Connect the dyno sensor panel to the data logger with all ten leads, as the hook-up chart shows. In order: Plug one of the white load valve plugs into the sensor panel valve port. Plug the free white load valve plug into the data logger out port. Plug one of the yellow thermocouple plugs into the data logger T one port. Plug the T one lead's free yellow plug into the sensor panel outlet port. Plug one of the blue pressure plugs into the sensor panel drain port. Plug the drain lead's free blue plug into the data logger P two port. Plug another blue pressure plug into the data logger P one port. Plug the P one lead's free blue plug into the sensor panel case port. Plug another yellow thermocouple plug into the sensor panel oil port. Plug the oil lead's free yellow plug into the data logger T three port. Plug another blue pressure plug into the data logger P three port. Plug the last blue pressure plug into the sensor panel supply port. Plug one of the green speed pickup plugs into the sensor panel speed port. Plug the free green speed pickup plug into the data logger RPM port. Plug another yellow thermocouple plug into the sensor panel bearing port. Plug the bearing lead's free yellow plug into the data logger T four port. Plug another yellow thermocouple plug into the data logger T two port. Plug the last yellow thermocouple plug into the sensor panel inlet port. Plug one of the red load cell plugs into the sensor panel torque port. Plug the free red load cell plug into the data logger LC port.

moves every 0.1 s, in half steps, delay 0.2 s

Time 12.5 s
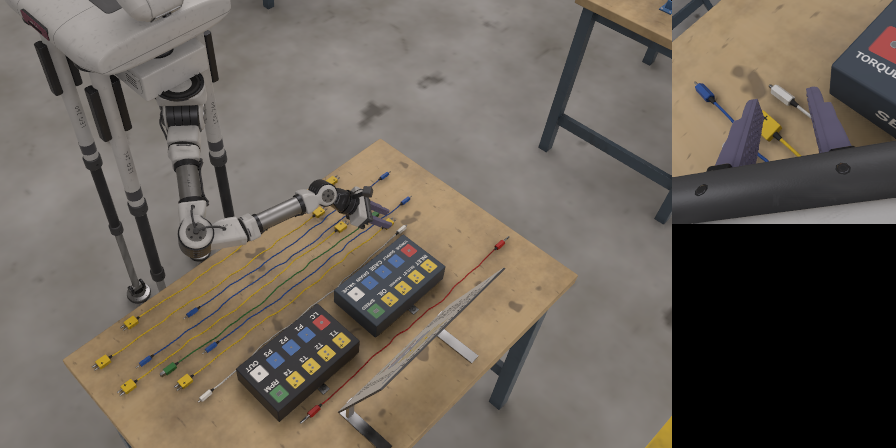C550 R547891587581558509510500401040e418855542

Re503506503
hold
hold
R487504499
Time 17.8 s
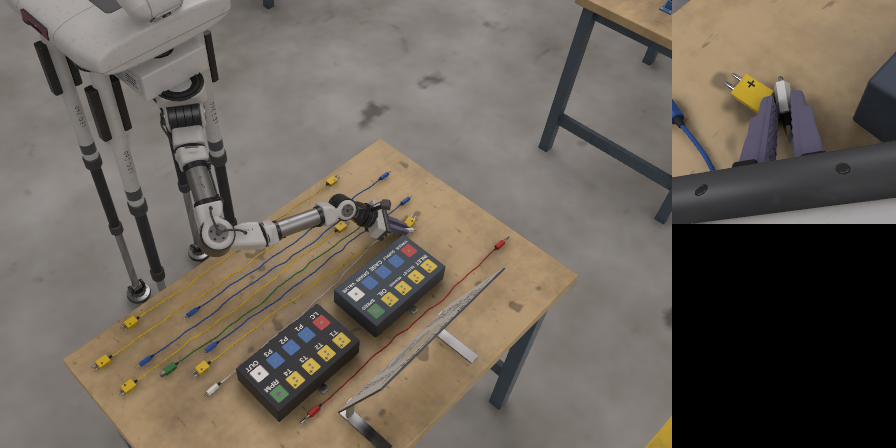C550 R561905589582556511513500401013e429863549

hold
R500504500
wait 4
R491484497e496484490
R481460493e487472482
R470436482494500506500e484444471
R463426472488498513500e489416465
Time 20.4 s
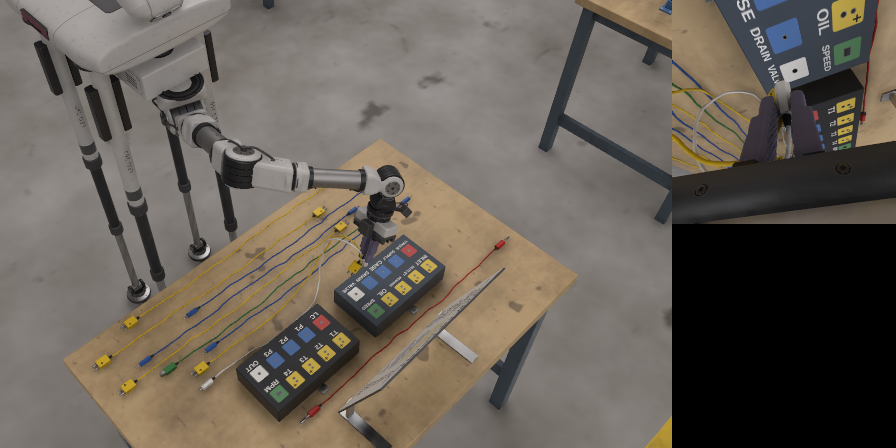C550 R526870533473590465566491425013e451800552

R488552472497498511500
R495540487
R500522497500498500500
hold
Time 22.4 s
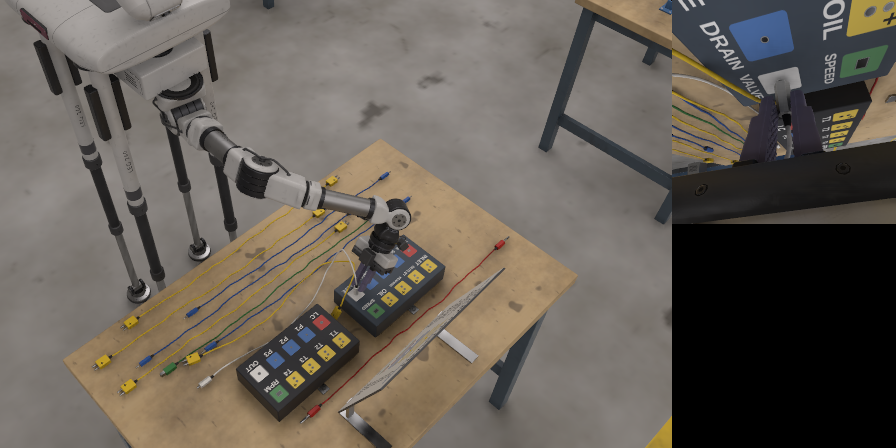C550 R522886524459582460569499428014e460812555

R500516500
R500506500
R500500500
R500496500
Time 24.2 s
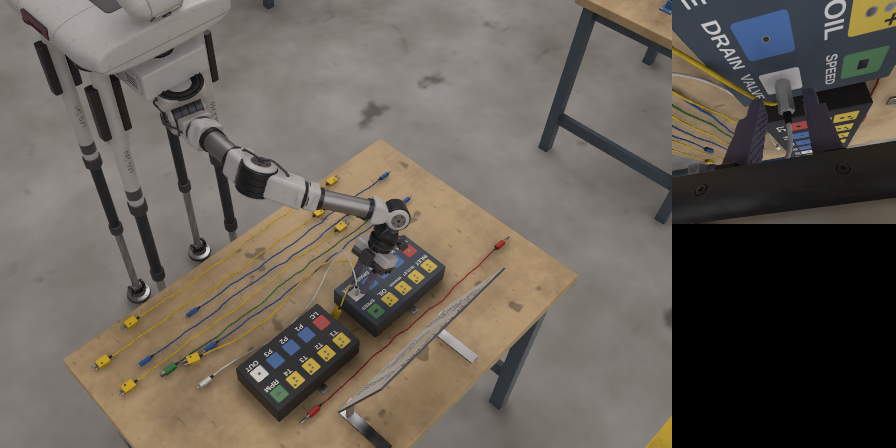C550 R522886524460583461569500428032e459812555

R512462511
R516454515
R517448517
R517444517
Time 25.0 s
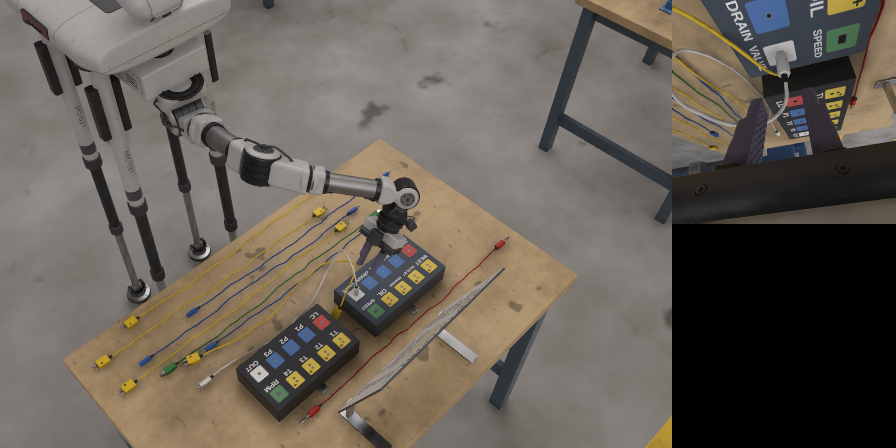C550 R527870529460583461569499428032e462805559

R504490504
hold
hold
hold
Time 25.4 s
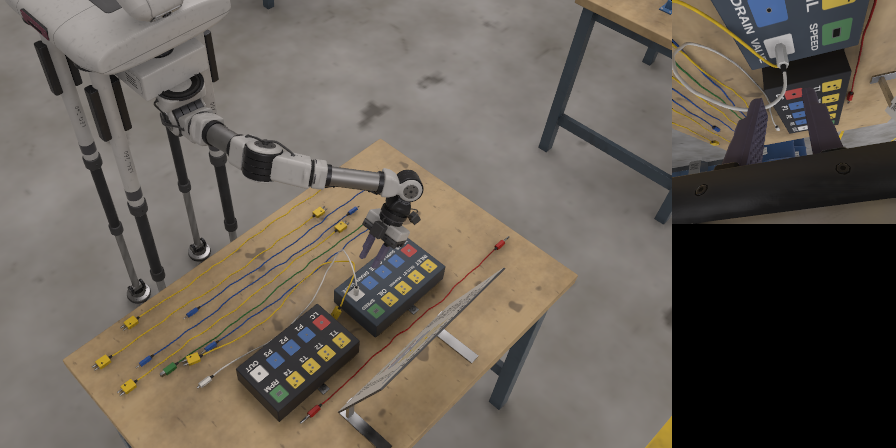C550 R528865530460583461569500428032e463803560

R494480497500500500505
R487460493
R463446481497502497500
R439452469493508496500
R414466454483524489500
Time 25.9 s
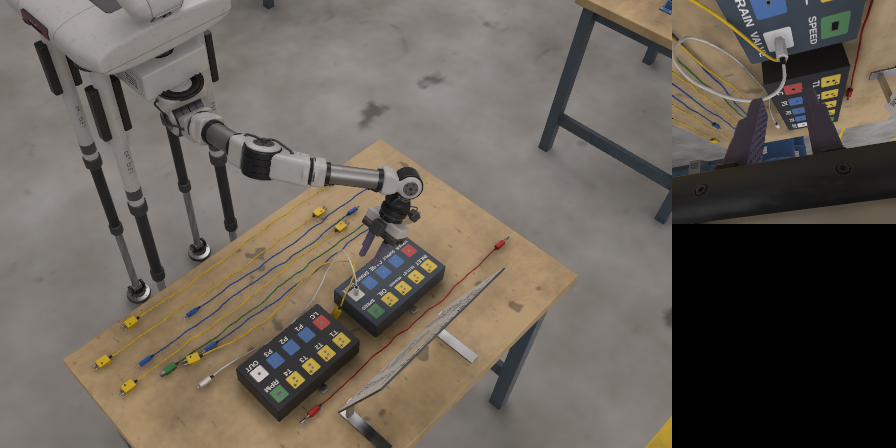C550 R528862529460583461569499428032e462801560

R404484450476538482500
R404498450468548475500
R413502452465552472500
R418506455463554472500
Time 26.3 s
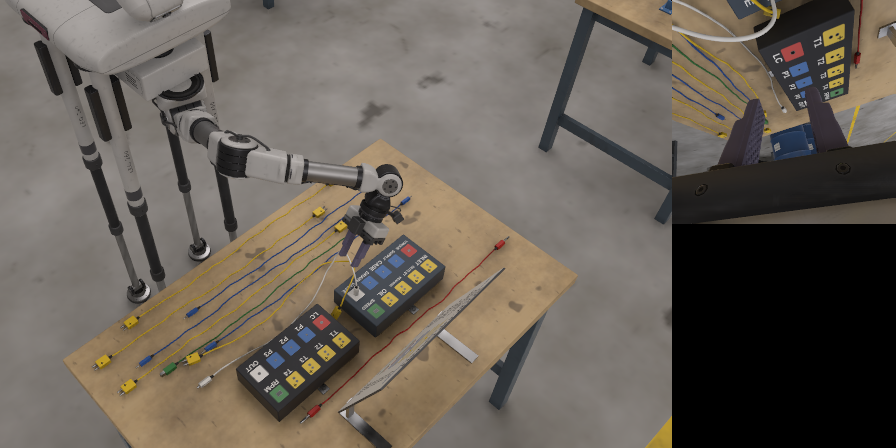C550 R512855522460581458558487419037e447792552

R423510456464552471500
R426512459463552470500
R428512462464552468500e436498483
R431512462463552467500e434518476
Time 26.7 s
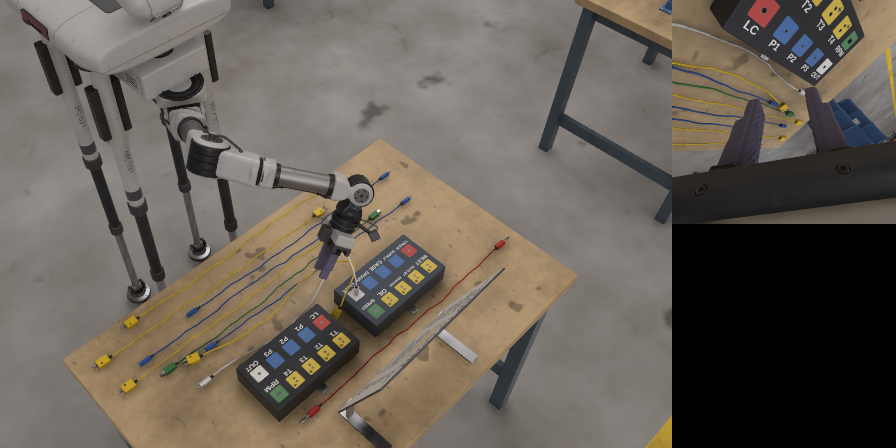C550 R496856512460578452522457412037e432787548

R433516463462550464500e434522476
R434516462462550464500e439514483
R436516463462550464500
R437518465462548461500
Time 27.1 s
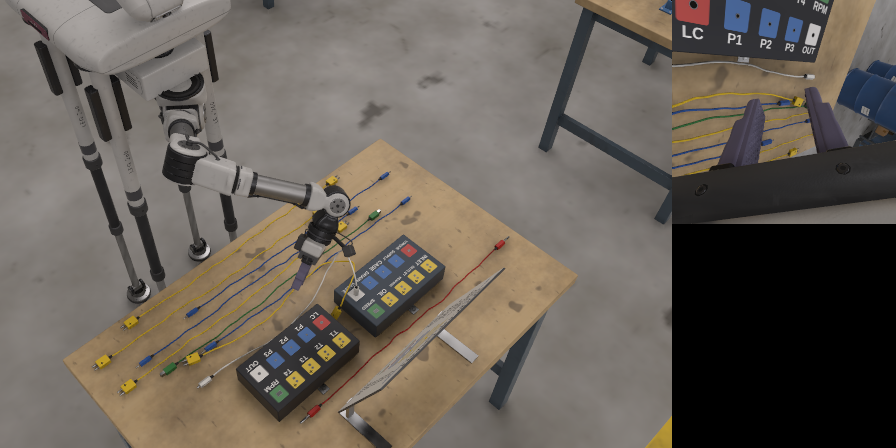C550 R481858505460574446479435426037e418789543

R437522465462548461500
R436522463464546460500
R436524463462546458500
R436526463462544458500
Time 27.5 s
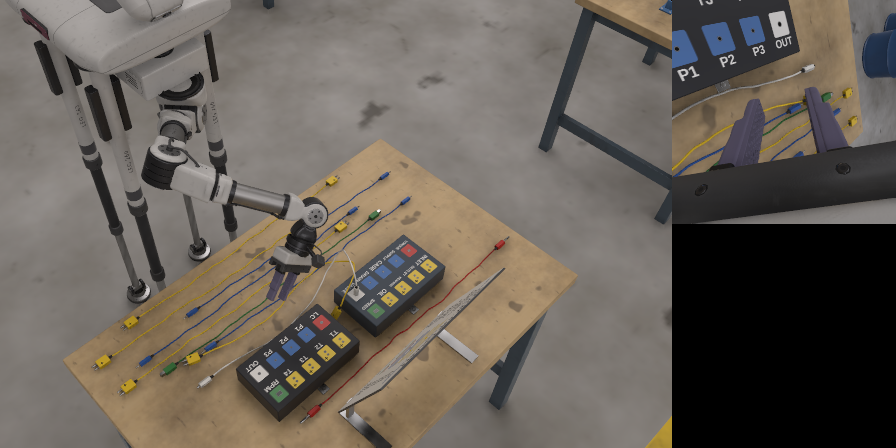C550 R470861499461570441446430453037e407790542

R436530463462544458500
R434534462464544457500
R431540459462542456500
R431546456464540454500
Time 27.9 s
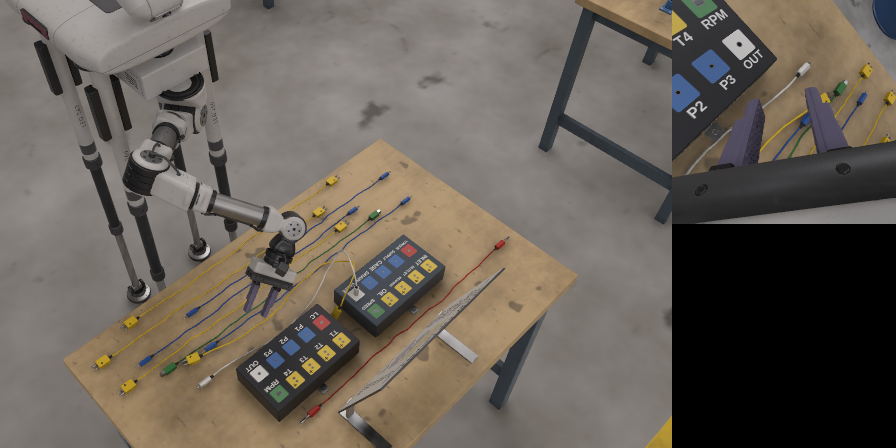C550 R456867490461565435416446497037e396794541

R431552456465538455500
R434560456469534460500e453548500
R440568456472528465500e460546501
R448570459481518476500
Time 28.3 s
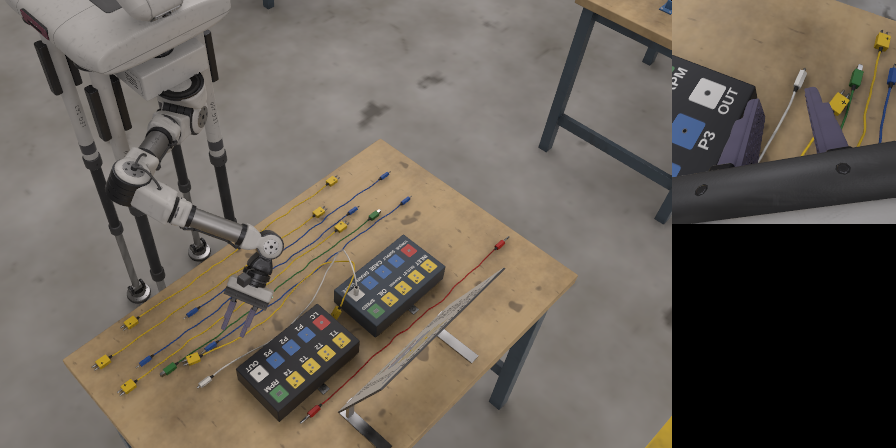C550 R444875483462561431408474528037e384802540

R461568465490510487500
R475552474
R487536482
R494518492
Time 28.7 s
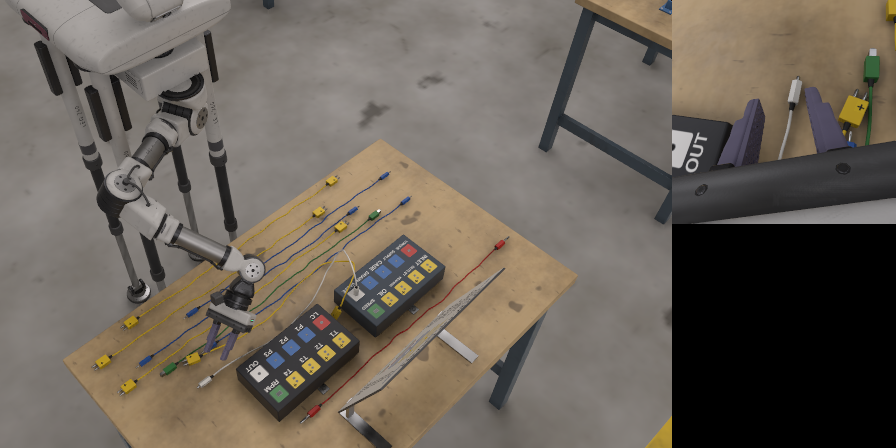C550 R431890474462557427411500546037e378812540

hold
R500500500
hold
hold
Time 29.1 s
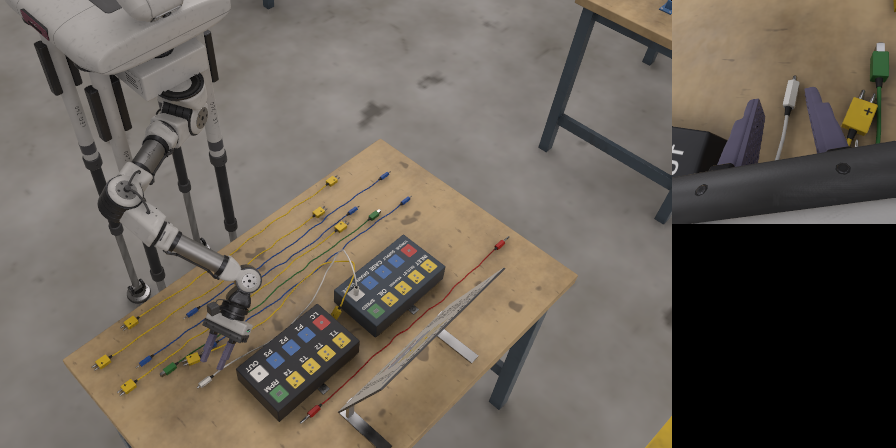C550 R429895471462557427412500547037e378815540

R496510496
R493520490
R488530486
R487530482
R487528482
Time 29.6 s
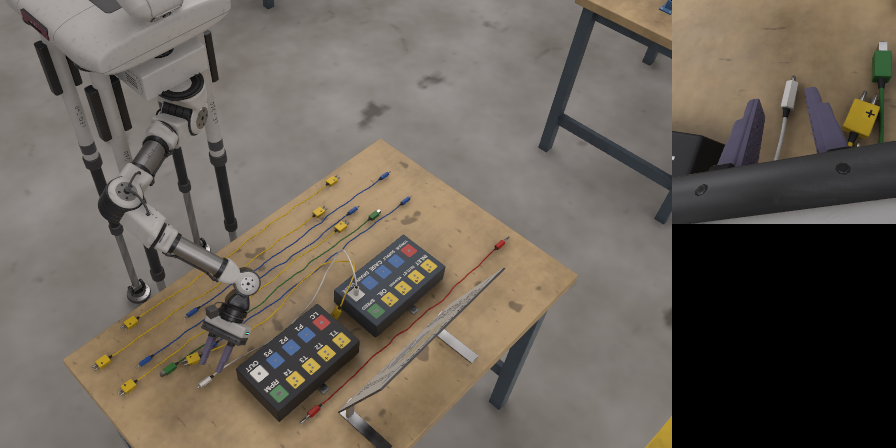C550 R428897470462557427412500547037e378816539

R491524483
R493518487
R496512490
R496506493
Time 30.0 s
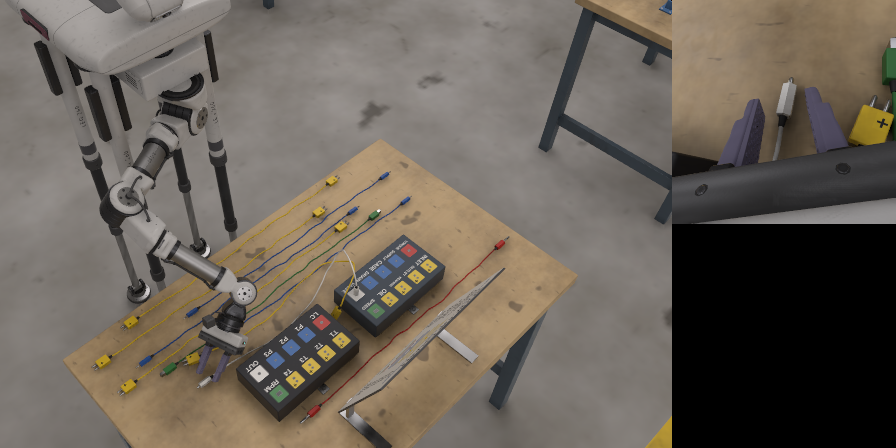C550 R426903467462557427412500547037e378820539

R497506494
R497506494
R497506494
R498506496
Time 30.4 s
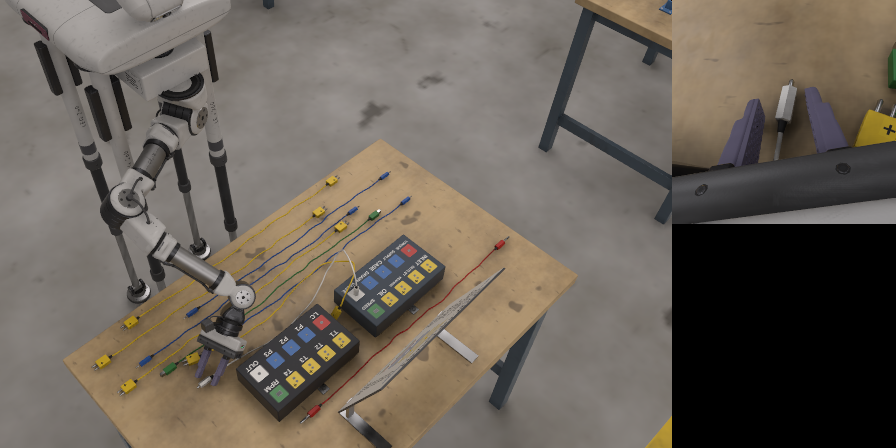C550 R425904465462557427411500547037e378821539

R497506497
hold
hold
R499504499501500499463
hold
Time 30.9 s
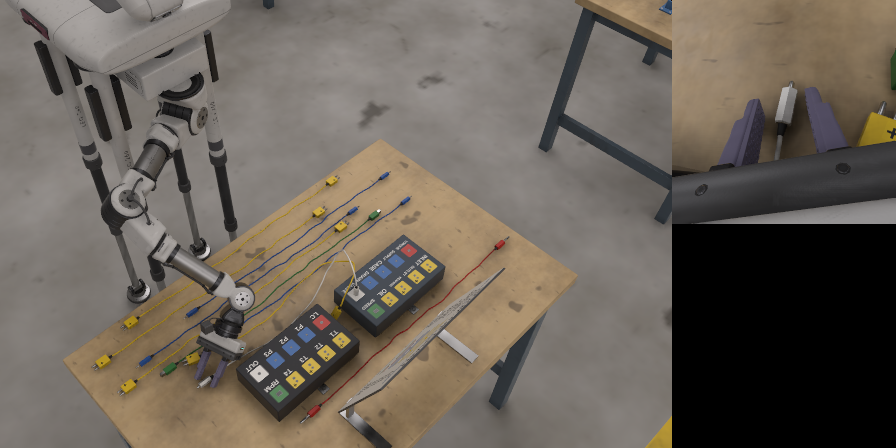C550 R425905465462557427411500547037e379822539

hold
hold
hold
hold
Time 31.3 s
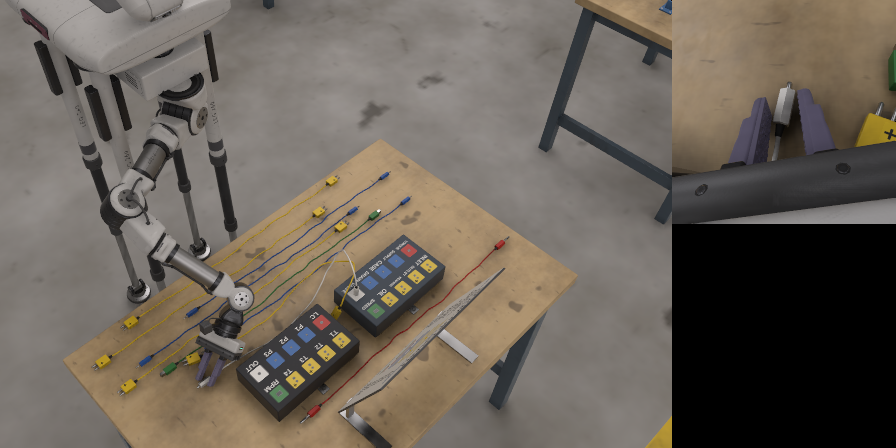C550 R425905465462557428412500547018e378822539

R501504499
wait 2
R506482506
R512462514503498497500
R517446517512492487500e468448513
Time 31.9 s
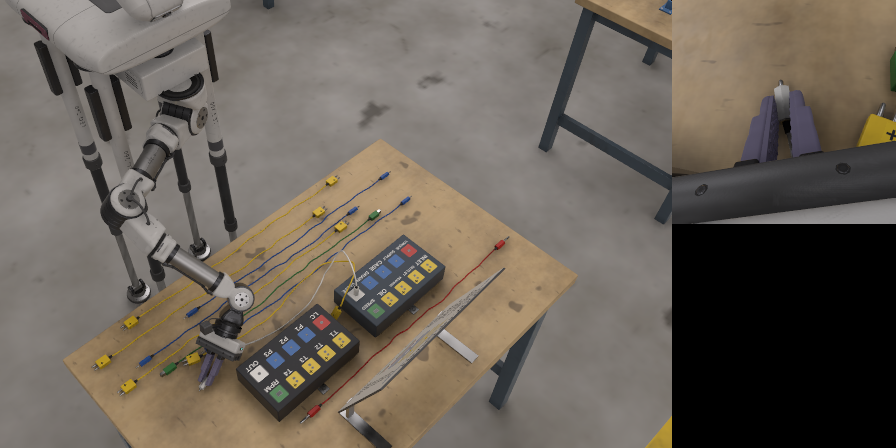C550 R425905464462557427412500547012e378822539

R522446515523484473500
R527450512533474463500
R533454509540470455500
R537456508541474448500
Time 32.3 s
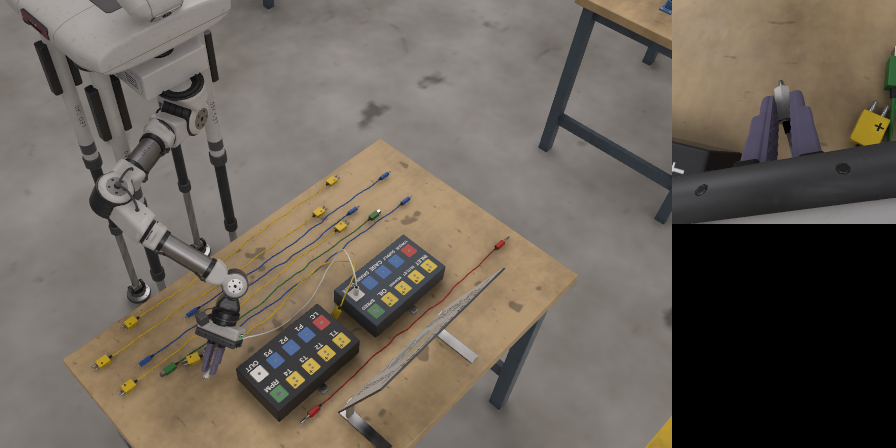C550 R429895468475569432409506540012e373814541

R537456505541482443500
R534460505541494440500
R534462502543506441500
R533466501546514444500
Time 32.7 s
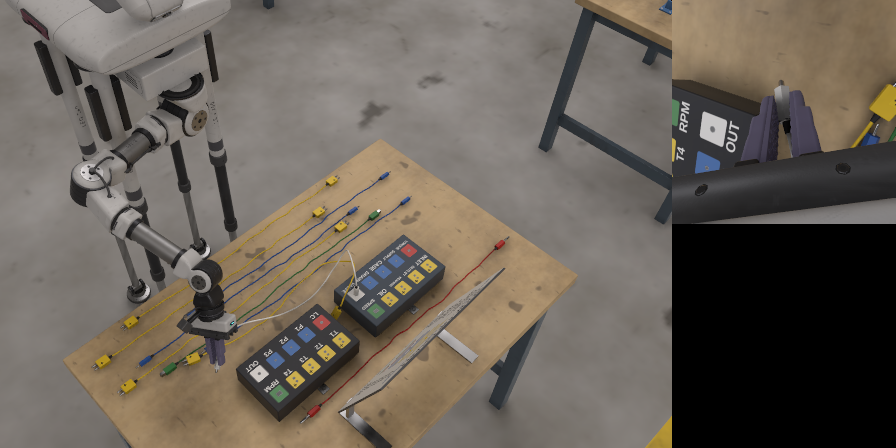C550 R436887469512588453409529531012e360811548

R534468499548520449500
R531470499551526455500
R534470499553530459500
R534472496553534465500
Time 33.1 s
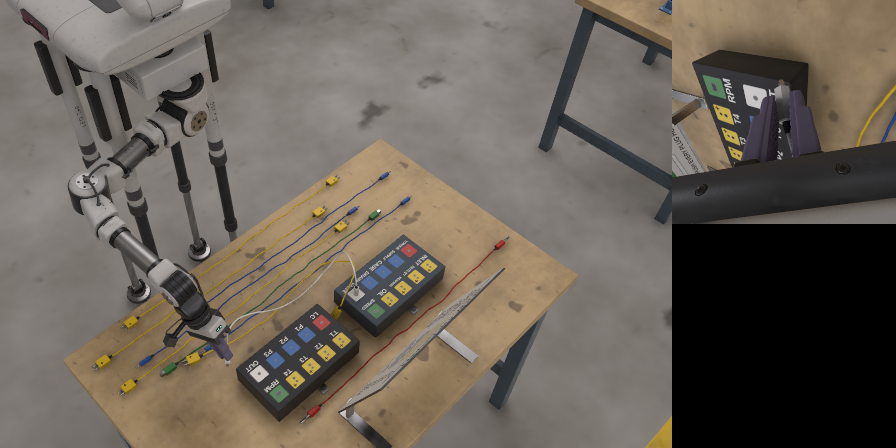C550 R442880469541589479429546553012e356820549

R537474494553538471500
R538476486551544482500
R541482484547550492500
R543492481541554498500
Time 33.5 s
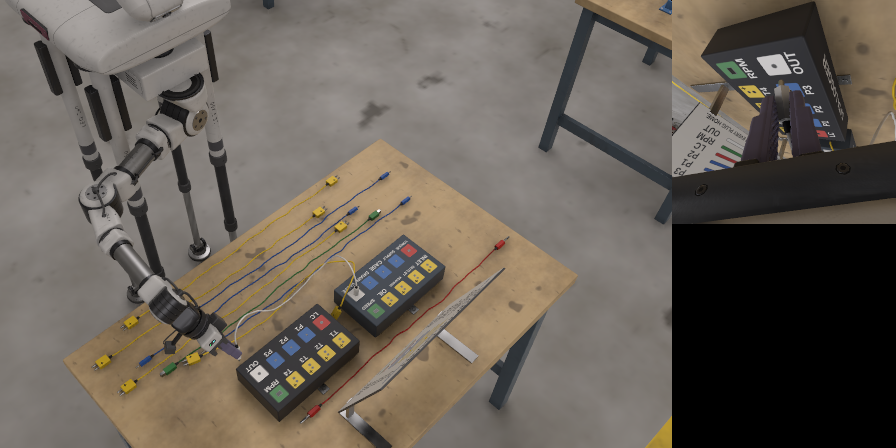C550 R449875469558581497456534583012e363826545

R542504479540552499500
R534522482531544499500
R524538487525534499500
R511544494514520500500
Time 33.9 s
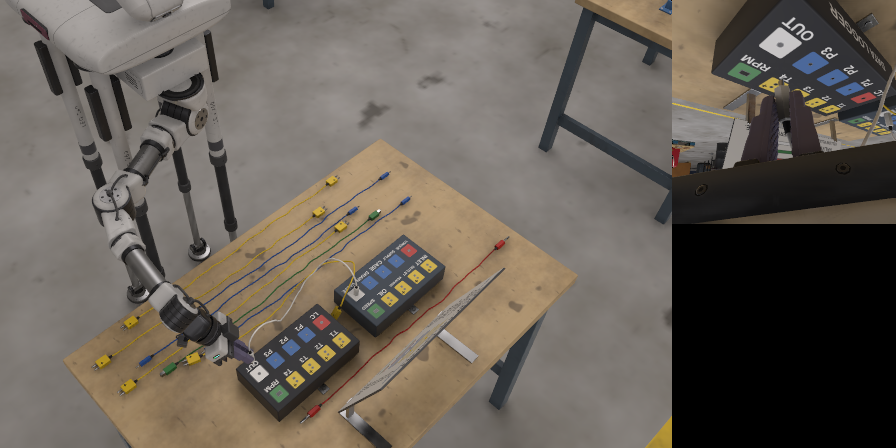C550 R457874465559581500490508599012e372824541

R506536497
R500520500
R500508500
hold
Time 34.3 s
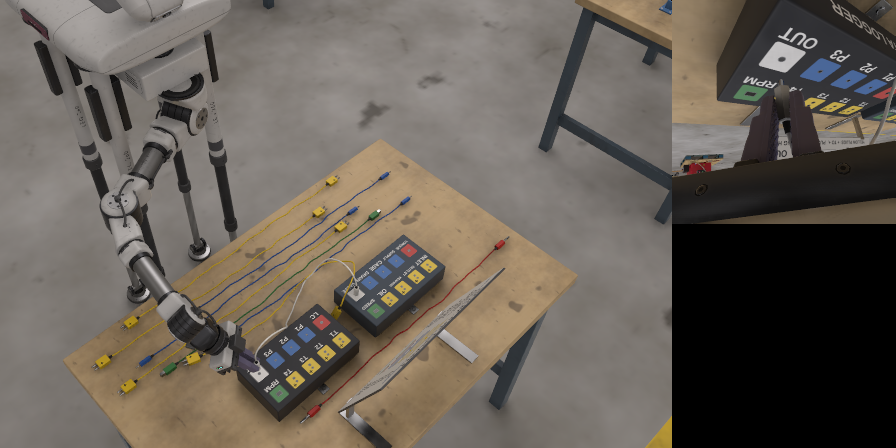C550 R460881463559580499502499600012e376827540

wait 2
R500506506499500501500
R502514510499498504500
R502520507
R501520501
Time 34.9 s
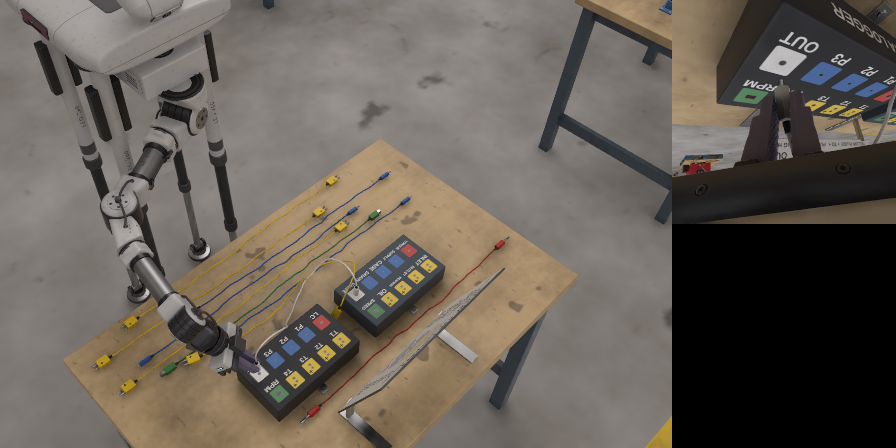C550 R460882464559581499502500600012e376827540

R499522499
R499520499
R500522500
R499526501
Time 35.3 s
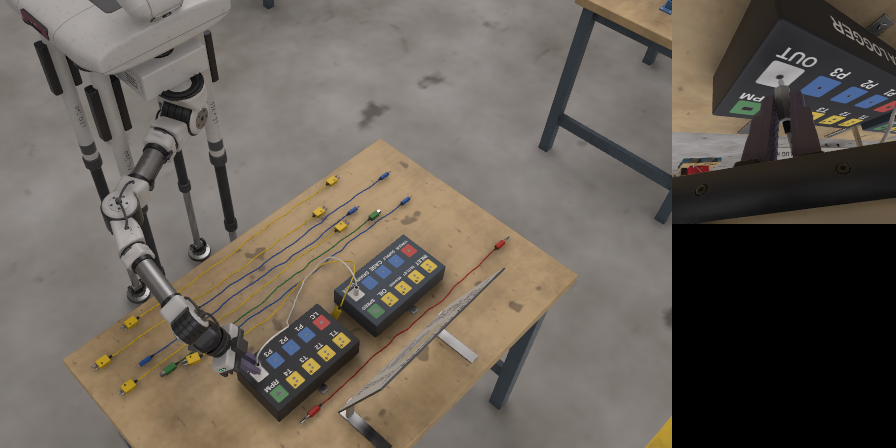C550 R460886465558582499501500600012e376829540

R499530501
R500534500
R500534500
R497524500
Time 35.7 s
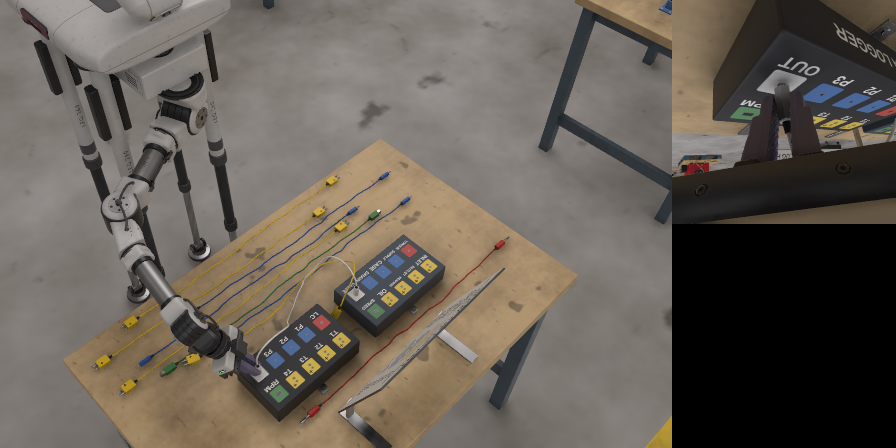C550 R460888465559581499501501600012e376830540

R499516501
R499506501
R499500501
R499496501
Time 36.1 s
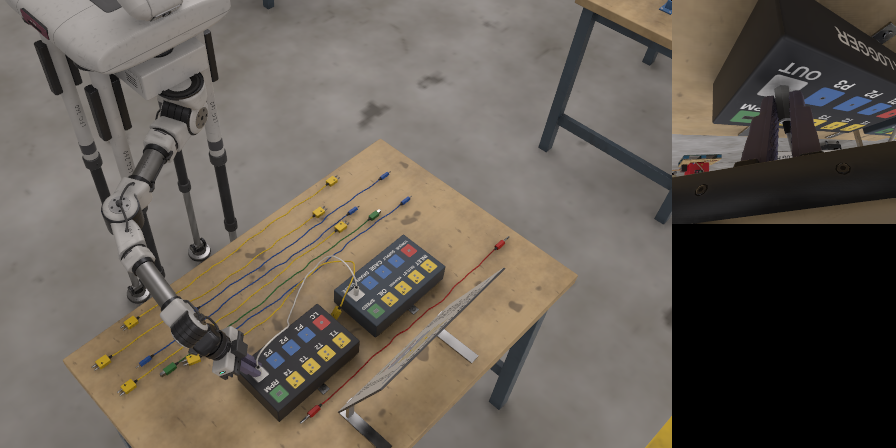C550 R460889465559581499501501600012e376831540

hold
hold
R500500500500500500500
hold
hold
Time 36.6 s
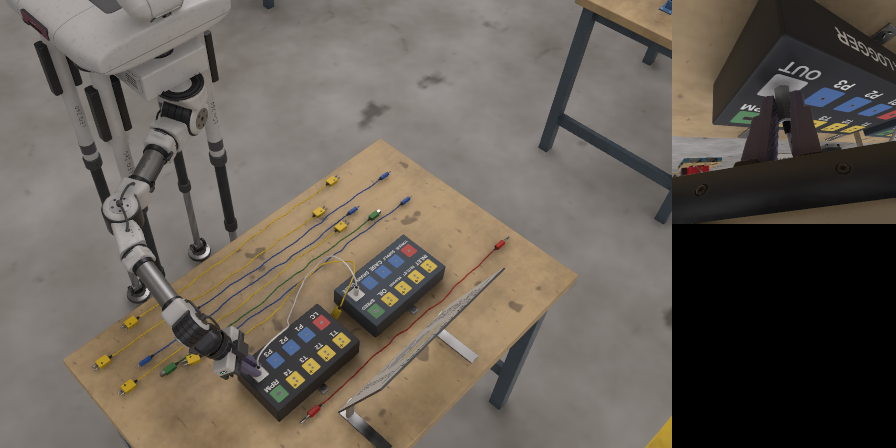C550 R460889465558582499501500600012e376830540

hold
R499500501500500500518
hold
hold
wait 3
